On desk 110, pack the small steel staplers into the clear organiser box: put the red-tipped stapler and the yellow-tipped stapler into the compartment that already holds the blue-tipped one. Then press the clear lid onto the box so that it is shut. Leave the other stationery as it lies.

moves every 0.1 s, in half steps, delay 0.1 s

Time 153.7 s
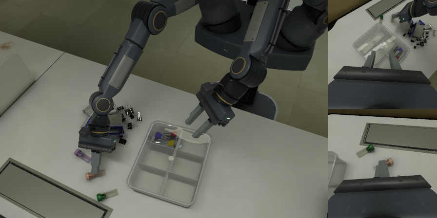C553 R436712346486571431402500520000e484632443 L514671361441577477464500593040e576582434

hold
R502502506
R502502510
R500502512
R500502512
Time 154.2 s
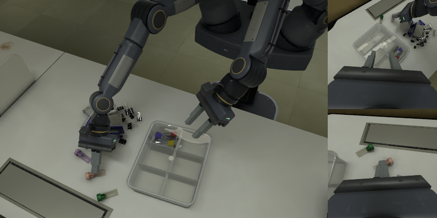C553 R436712347486571431402500520000e484631444 L514671361441577477464500593040e576582434

R500502512
R500502510
R500500510
R500500510
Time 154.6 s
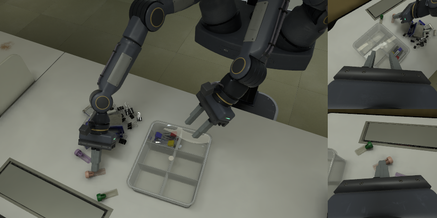C553 R436713349486571431402500520000e483631445 L514671361441577477464500593040e576582434

hold
hold
hold
hold
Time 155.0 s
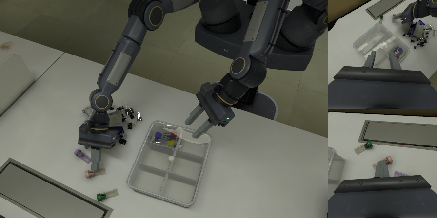C553 R436713350486571431402500520000e482630446 L514671361441577477464500593040e576582434

hold
R504498502
R506498502
hold
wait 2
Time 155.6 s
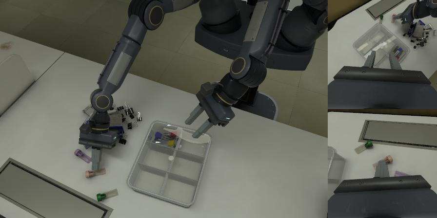C553 R436713350486571431402500520000e482630446 L514671361441577477464500593040e576582434

hold
R502480504
R502464506500500500540
R504446514
R508442526
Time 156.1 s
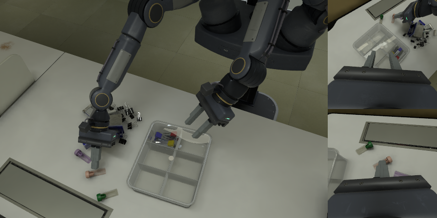C553 R436710350486571431402500520000e482626446 L514671361441577477464500593040e576582434

R510428538
R512420548
R512410552
R514414552500500500500
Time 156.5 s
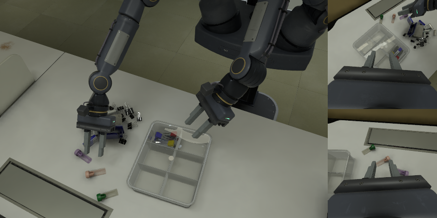C553 R437696357486571431402500520040e481610453 L514671361441577477464500593040e576582434

R512422546
R510438538
R506464522
hold
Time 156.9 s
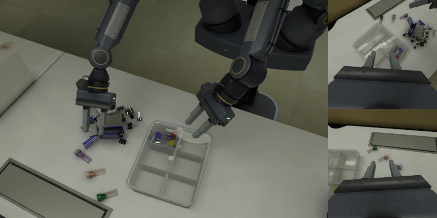C553 R440679367485571431402500521040e484593463 L514671361441577477464500593040e576582434

hold
R502498500
hold
hold
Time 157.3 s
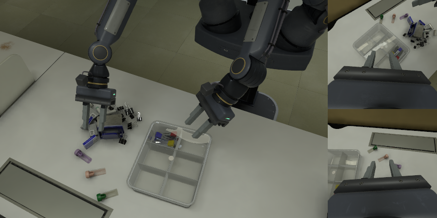C553 R440679367486571431402500520040e484593463 L514671361441577477464500593040e576582434

hold
hold
hold
hold
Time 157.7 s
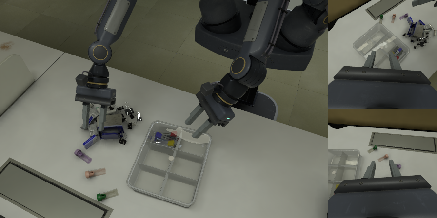C553 R440679367486571431402500520040e484593463 L514671361441577477464500593040e576582434

hold
hold
